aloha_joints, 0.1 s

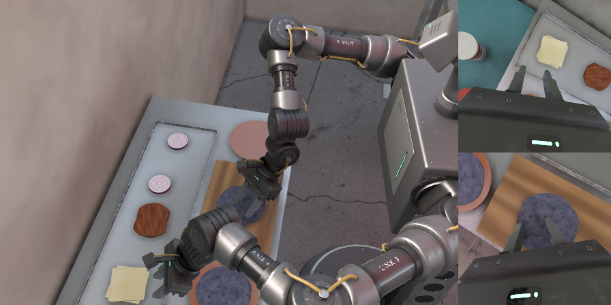R joints 105 -3 -110 108 -58 -21 -17, 497 79 53, 41 29 -86, 59 -81 1, 46. L joints 106 43 -105 91 -68 -15 -34, 674 361 121, 52 8 -85, 16 -99 0, 36. Torso joints 723. Camera 471 803 1136, 6 -64 -76, -100 -10 0
[1.846, 0.752, -1.829, 1.596, -1.193, -0.267, -0.592, 0.33, 1.841, -0.053, -1.918, 1.886, -1.004, -0.362, -0.291, 0.42, 0.723]

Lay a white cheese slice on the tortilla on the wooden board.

[1.817, 0.695, -1.829, 1.500, -1.141, -0.263, -0.656, 0.33, 1.927, 0.021, -1.889, 1.971, -1.047, -0.300, -0.204, 0.78, 0.722]
